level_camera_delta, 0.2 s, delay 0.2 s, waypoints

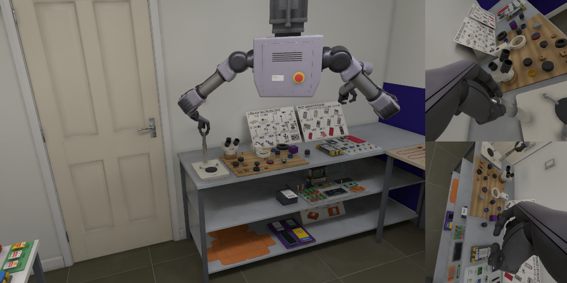R 778 427 1806, 32 91 27, -92 23 33, 4, tips 15 33 108, 22 60 109, 5 44 74, -11 40 66, -27 38 59. L -86 628 1970, -2 100 0, -81 -1 -59, 15, tips 16 -31 124, 22 -59 125, 5 -63 125, -12 -43 56, -28 -40 51. Base. Camera 1639, -2 33 94, 100 5 0

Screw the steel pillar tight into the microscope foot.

R500500500500500500501t500499500i500500500m500500499r500500500l500500499 L497500501499580499485t500477492i499508497m500512495r500500500l500500500 B500500500
